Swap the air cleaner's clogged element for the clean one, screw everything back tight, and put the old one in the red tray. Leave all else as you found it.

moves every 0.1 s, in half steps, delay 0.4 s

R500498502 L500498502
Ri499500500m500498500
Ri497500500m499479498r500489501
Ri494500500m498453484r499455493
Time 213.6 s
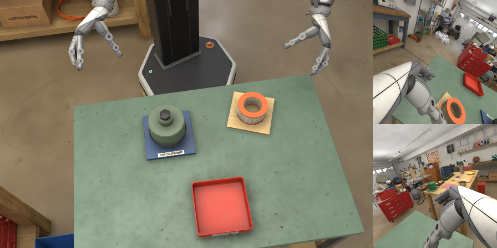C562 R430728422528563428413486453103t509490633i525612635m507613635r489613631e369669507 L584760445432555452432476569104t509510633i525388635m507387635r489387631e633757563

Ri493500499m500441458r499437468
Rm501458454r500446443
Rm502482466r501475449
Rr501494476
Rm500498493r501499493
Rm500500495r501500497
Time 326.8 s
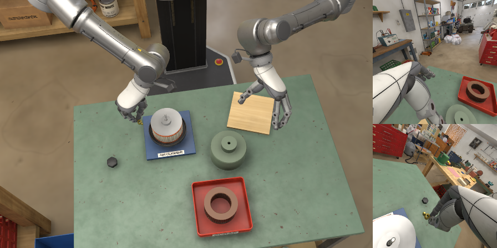C562 R452774399496600498420496441000t517540634i519554635m507548568r489547560e407679445 L546751389473589463420500560104t508515630i524387635m507382633r489382628e608716475

R539478511500538502500t502521492
R538480509500536502500t502521492
R538484509498536500500t502521492e553512491
R536486509498538500500t502521492
R535490509498534502500t503521492
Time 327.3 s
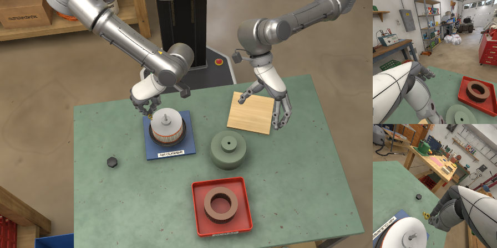C562 R462767401494600499404494472000t517540634i519554635m507548568r489547560e421679442 L546751389473589463420500560104t508515630i524387635m507382633r489382628e608716475

R526500507500526502500t503521492
R517508505500518500500t503521492
Rt503521492
R501502504t503521492
Rt503521492
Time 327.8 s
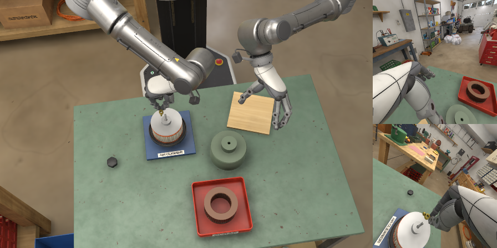C562 R472763403493600500400493505000t517540634i519554635m507548568r489547560e434681440 L546751389473589463420500560104t508515630i524387635m507382633r489382628e608716475

Rt503521492i503480491
Rt503521492
Rt503521492
Rt503521492
Rt503521492
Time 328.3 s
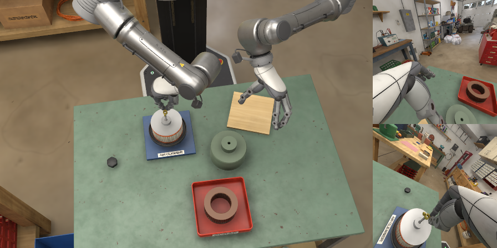C562 R475765403493600501401493513000t517540634i519554635m507548568r489547560e436684439 L546751389473589463420500560104t508515630i524387635m507382633r489382628e608716475

R495500503
hold
hold
hold
R498504500
R500510500
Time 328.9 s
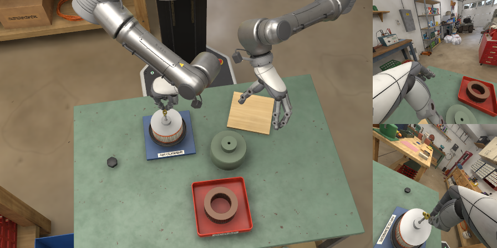C562 R474765403493600501401493513000t517540634i519555635m507548568r489547560e436684439 L546751389473589463420500560104t508515630i524387635m507382633r489382628e608716475

R500512500
R498512502
R498514502
R498520502
R498524502
R498526502
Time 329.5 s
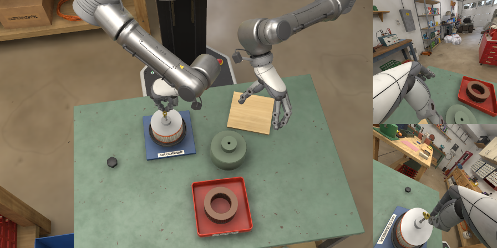C562 R474767403493600501401493513000t517540634i519555635m507548568r489547560e436685438 L546751389473589463420500560104t508515630i524387635m507382633r489382628e608716475

R498522502
R498516502
R498508502
hold
hold
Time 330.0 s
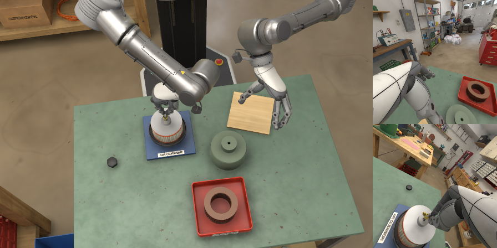C562 R474773403493600501401492513000t517540634i519555635m507548568r489547560e437688437 L546751389473589463420500560104t508515630i524387635m507382633r489382628e608716475

Rt502516494i502484493
R498496502t501505498i501494498
Rt500499500i499500500
Ri498501500
R501498504501500504500
R502498508501500506500t500499500i500501500
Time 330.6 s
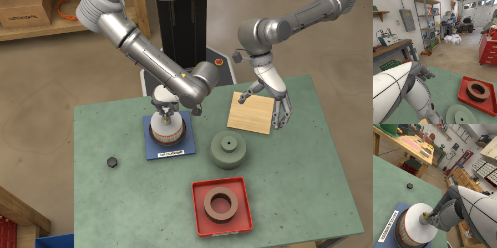C562 R474775403493600501401493513000t517540634i519555635m507548568r489547560e437690437 L546751389473589463420500560104t508515630i524387635m507382633r489382628e608716475

R502498512500500500500t499498500i499504500
R499498515499502494500t499493500i498514500m500499504r500499503
R489500518498500490500t499491499i497521498m500499507r500497506
R482500520498500488500t498489500i497520498m500498508r500497507
R471500518500500488500t498489500i499513499m500498505r500498507
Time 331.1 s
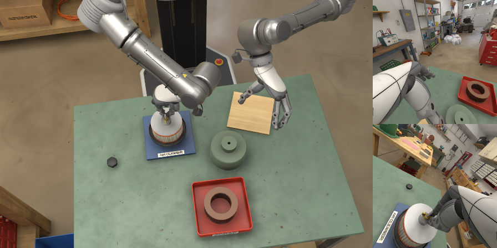C562 R474775403490600501401490513000t516538634i519555636m507548568r489547560e439690437 L546751389473589463420500560104t508515630i524387635m507382633r489382628e608716475

R464500513500500490500t498489500i500507501m500499504r500499505
R458500506500500490500t498489500i500507501
R459500498498500490500t498489500i500509501m499502503r500500502
R461502489498500490500t499492500i500508500e460498506
R467502488500500490500
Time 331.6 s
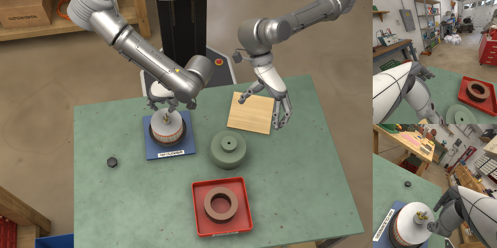C562 R472775407498600500401498513019t514526634i516577634m507546576r489544568e430688437 L546751389473589463420500560104t508515630i524387635m507382633r489382628e608716475

R480498492t500499500
R491498498t500501500
hold
hold
hold
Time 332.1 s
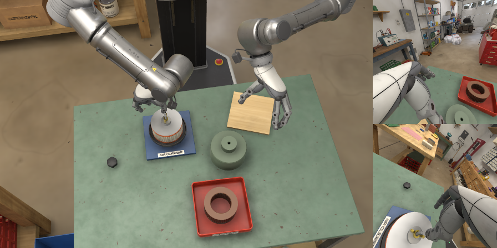C562 R462776406508600499401508513039t512512634i516588635m506547580r489543571e417686439 L546751389473589463420500560104t508515630i524387635m507382633r489382628e608716475

hold
R495500497499500496500
R495502493498500492500
R498502490498500492500
R506502491498498492500
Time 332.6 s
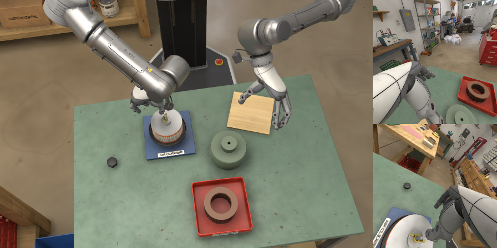C562 R461776405508600499401508513039t512513634i516588635m506547580r489543571e416686439 L546751389473589463420500560104t508515630i524387635m507382633r489382628e608716475

R518500496499486494500
R524500499499472496500
R529498494498466498500
R529498484498464500500
R527498474500464502500t499496500
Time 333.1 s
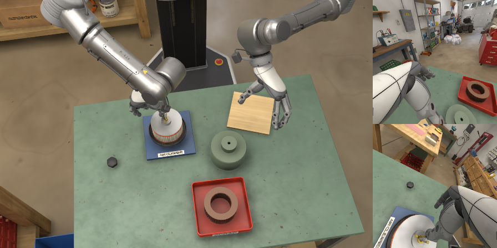C562 R462777403514599499402514512039t512513634i516588635m506547580r489543571e414687439 L546751389473589463420500560104t508515630i524387635m507382633r489382628e608716475

R522498465500464500500
R510500459500464498500t499497500
R498500460499466496500
R487500466499466494500
R480500471501466494500
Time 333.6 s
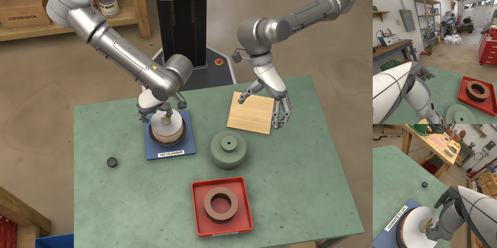C562 R469777399514599504403515481038t513514634i516588635m506547580r489543571e418687439 L546750389473589463420500560104t508515630i524387635m507382633r489382628e608716475

R476500484501464494500t500503500
R475500495501464496500t501505500
R479500508502464498500e467494511
R484500520500464500500t501505500
R499494525496464501500t500502500
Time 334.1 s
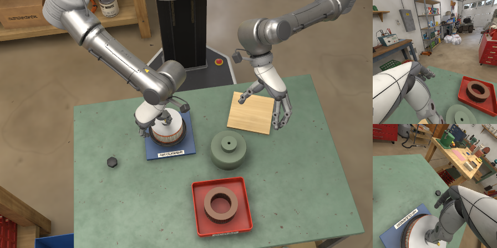C562 R468777389516598510415519451043t512509634i516588635m506547580r489543571e414688439 L546751389473589463420500560104t508515630i524387635m507382633r489382628e608716475

R512496528496466503500t500499500
R521496524496474503500
R528498519496484503500t499496500
R533496512496492503500t499495500
R531496504496498503500
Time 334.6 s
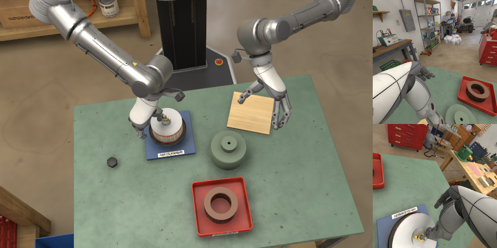C562 R465777392512598514435519426035t513516634i516588635m506547580r489543571e406686442 L546750389473589463420500560104t508515630i524387635m507382633r489382628e608716475

R527498493t499495500
R523498481
R513500475502502498500
R505500473504502497500t500501500
R498500482502500498500t500503500
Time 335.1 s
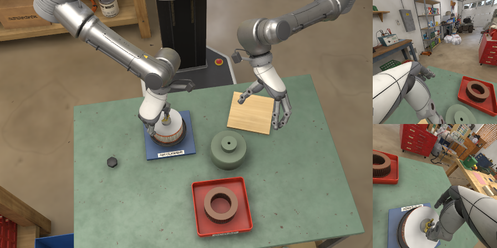C562 R472777395508599512443515419039t512513634i516588635m506547580r489543571e409685441 L546751389473589463420500560104t508515630i524387635m507382633r489382628e608716475

Rt501504500
Rt501505500
Rt501506500
hold
Rt501505500
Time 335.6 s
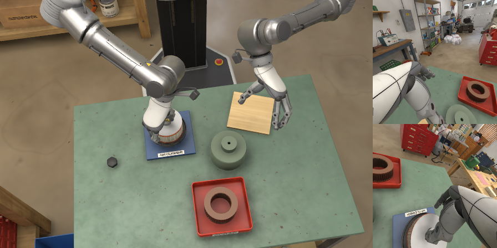C562 R474777389510599514443517420043t512509634i516588635m506547580r489543571e413687439 L546751388473589463420500560104t508515630i524387635m507382633r489382628e608716475

Rt501505500
R496498499502500500500
R486500491504500497500
R476500484504500497500t501504500
R469500490504500497500
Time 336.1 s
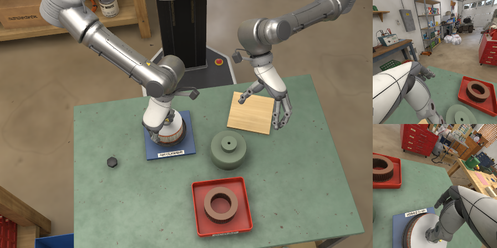C562 R474777389510599514443517420040t512512634i516588635m506547580r489543571e413687440 L546751389473589463420500560104t508515630i524387635m507382633r489382628e608716475

R469500500t501504500 L498498502
R470500514
R476498523
R486496531498500500500
R498496533496500503500t500498499
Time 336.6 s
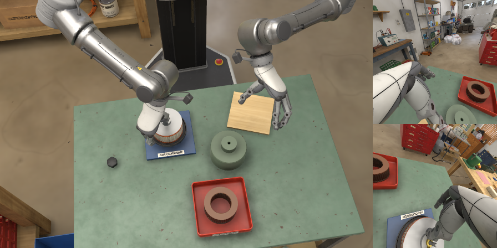C562 R470778387511598517443520420036t513515634i516588635m506547580r489543571e409689440 L546751388473589463420500560104t508515630i524387635m507382633r489382628e608716475

R510496531495500503500t499497499
R522496526495498503500t499495500
R530496516496494503500t499494500e531490494
R536498505498488502500t499493500e535496491
R539498490498478502500t499494500e526508489
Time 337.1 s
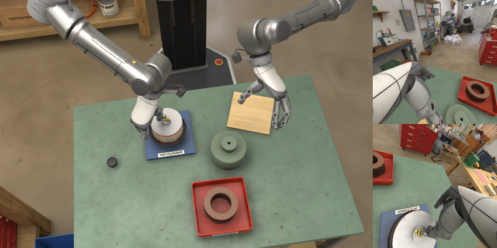C562 R466777392511598515443518420032t514519633i516588635m506547580r489543571e404687442 L546751389473589463420500560104t508515630i524387635m507382633r489382628e608716475

R537498480500468500500t499496500e516516489
R529498472504464497500t500498501
R518500468505464497500
R506502468505466497500t500503501
R495500473504466497500t501505500
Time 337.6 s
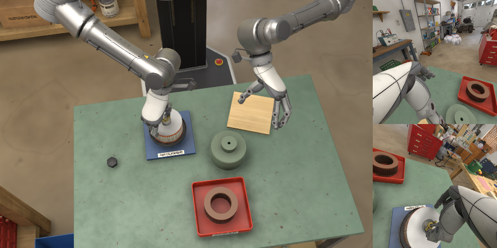C562 R474777394507599513453515413040t512512633i516588635m506547580r489543571e409685441 L546750389473589463420500560104t508515630i524387635m507382633r489382628e608716475

R486500482504464497500t501507500
R480500494502464498500t501508500
R475498507498464498500
R482496520496464499500t500501500
R492496530494464499500t499497500
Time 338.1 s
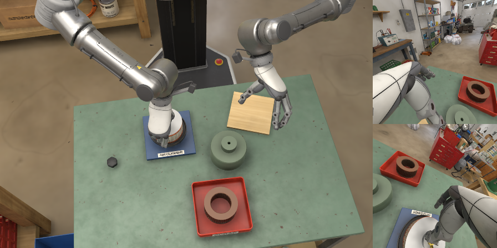C562 R477778386503598520484520403043t512509634i516588635m506547580r489543571e408690440 L546751389473589463420500560104t508515630i524387635m507382633r489382628e608716475

R505496536494464499500
R515496536493464497500t499494500
R525498534495464497500t499494500
R534498528498466498500t499494500
R531498522498470498500e509506494
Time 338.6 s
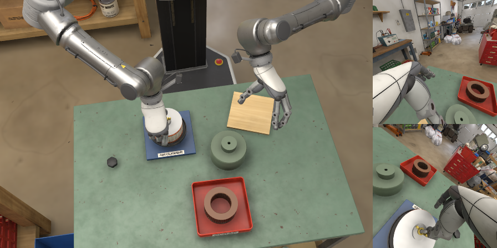C562 R473777389497599517516517403034t513517634i516588635m506547580r489543571e398692442 L546751389473589463420500560104t508515630i524387635m507382633r489382628e608716475

R510494518493482495500
R489490518489494494500
Rt500502500
Rt500503500
hold
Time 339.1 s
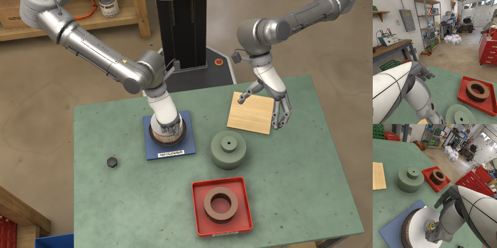C562 R479777395494599511544513411042t512510634i516588635m506547580r489543571e396692443 L546751388473589464420500560104t508515630i524387635m507382633r489382628e608716475

hold
Rt500501500
hold
hold
R501498504
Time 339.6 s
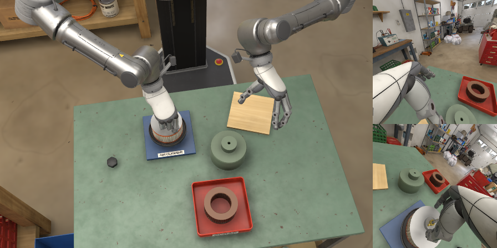C562 R478776397496600507545508411039t512512634i516588635m506547580r489543571e392691445 L546751389473589463420500560104t508515630i524387635m507382633r489382628e608716475

hold
hold
R497496505498500498500t500499500i500499500
R495496507495500497500t500502500i500496500
R494496509493500497500t501506500i500492500
R492496510495500497500t501509500i500490500
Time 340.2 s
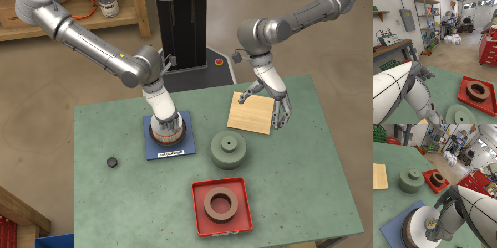C562 R478776397496600507545508411039t512513634i516588635m506547580r489543571e392691445 L546751389473589463420500560104t508515630i524387635m507382633r489382628e608716475

R494496509495500497500t501509500i500489500
R494498509495500497500t501508500i500489500
R493498507496500499500t501507500i500488500
R493496507496500499500t501508500i500495500
Rt501509500i500495500
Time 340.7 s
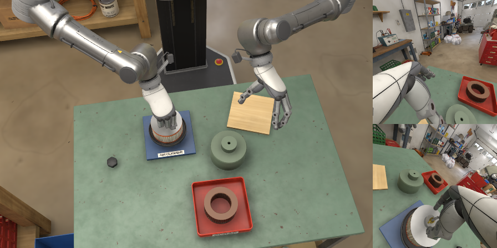C562 R476776398499600503545504411028t513519634i516580635m506547580r489543571e390690447 L546751389473589463420500560104t508515630i524387635m507382633r489382628e608716475

R499498504t500503499i501494498
Rt501515495i503480493m500500498r500500498
Rt500500501i499500500m500500501r499500500
Rt500500502i499506502m500500501r500500501
Rt499501500i499502501m500499500r500501500
